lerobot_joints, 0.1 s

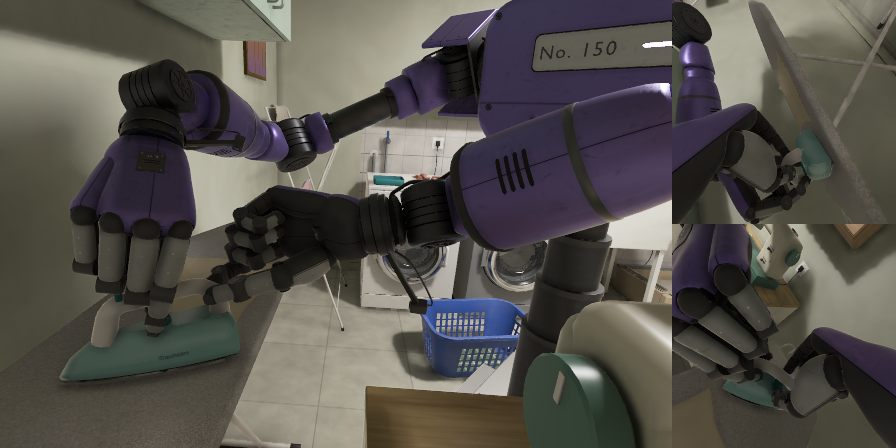R joints 60 37 -44 82 76 -71 -43, 897 -303 854, 17 -4 -98, 36 93 3, 9, tips 25 57 216, 27 110 218, 11 76 122, -17 71 109, -38 69 99. L joints 93 2 -119 91 -15 -38 40, 815 -281 873, 92 -23 -33, 24 97 0, 5, tips 23 -60 217, 29 -104 219, 11 -79 110, -18 -75 98, -39 -73 89. Torso joints 415. Camera 1043 200 1132, -67 -68 -29, -72 69 4
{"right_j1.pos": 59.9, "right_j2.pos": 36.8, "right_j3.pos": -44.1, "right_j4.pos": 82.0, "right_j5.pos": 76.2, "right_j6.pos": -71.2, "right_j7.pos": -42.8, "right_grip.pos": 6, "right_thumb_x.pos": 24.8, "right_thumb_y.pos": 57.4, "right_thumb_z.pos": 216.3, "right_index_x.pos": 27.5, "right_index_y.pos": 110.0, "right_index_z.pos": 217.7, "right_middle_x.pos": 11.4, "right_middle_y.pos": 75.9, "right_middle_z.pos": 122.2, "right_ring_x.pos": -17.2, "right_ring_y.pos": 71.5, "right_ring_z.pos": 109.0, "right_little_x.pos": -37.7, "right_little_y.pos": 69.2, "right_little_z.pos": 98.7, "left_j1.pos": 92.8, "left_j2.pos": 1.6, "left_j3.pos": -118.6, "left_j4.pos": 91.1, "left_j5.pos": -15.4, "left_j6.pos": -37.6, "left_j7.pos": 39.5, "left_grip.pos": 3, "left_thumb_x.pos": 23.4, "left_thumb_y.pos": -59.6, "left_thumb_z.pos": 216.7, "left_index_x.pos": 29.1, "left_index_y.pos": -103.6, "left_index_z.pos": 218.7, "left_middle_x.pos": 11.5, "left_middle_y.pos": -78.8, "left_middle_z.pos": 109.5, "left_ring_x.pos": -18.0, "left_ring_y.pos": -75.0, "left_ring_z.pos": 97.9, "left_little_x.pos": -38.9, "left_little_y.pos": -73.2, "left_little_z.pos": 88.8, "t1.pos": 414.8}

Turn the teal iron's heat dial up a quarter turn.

{"right_j1.pos": 58.5, "right_j2.pos": 37.9, "right_j3.pos": -44.4, "right_j4.pos": 86.5, "right_j5.pos": 69.9, "right_j6.pos": -68.6, "right_j7.pos": -31.2, "right_grip.pos": 0, "right_thumb_x.pos": 26.8, "right_thumb_y.pos": 64.4, "right_thumb_z.pos": 215.3, "right_index_x.pos": 27.5, "right_index_y.pos": 106.0, "right_index_z.pos": 217.7, "right_middle_x.pos": 11.3, "right_middle_y.pos": 75.9, "right_middle_z.pos": 121.2, "right_ring_x.pos": -17.7, "right_ring_y.pos": 72.0, "right_ring_z.pos": 108.5, "right_little_x.pos": -36.6, "right_little_y.pos": 70.0, "right_little_z.pos": 98.0, "left_j1.pos": 92.9, "left_j2.pos": 1.5, "left_j3.pos": -118.6, "left_j4.pos": 90.9, "left_j5.pos": -15.5, "left_j6.pos": -37.3, "left_j7.pos": 39.5, "left_grip.pos": 0, "left_thumb_x.pos": 23.4, "left_thumb_y.pos": -86.6, "left_thumb_z.pos": 207.7, "left_index_x.pos": 32.0, "left_index_y.pos": -76.8, "left_index_z.pos": 208.7, "left_middle_x.pos": 11.0, "left_middle_y.pos": -78.5, "left_middle_z.pos": 109.5, "left_ring_x.pos": -18.3, "left_ring_y.pos": -75.5, "left_ring_z.pos": 97.3, "left_little_x.pos": -37.8, "left_little_y.pos": -72.4, "left_little_z.pos": 89.3, "t1.pos": 414.9}
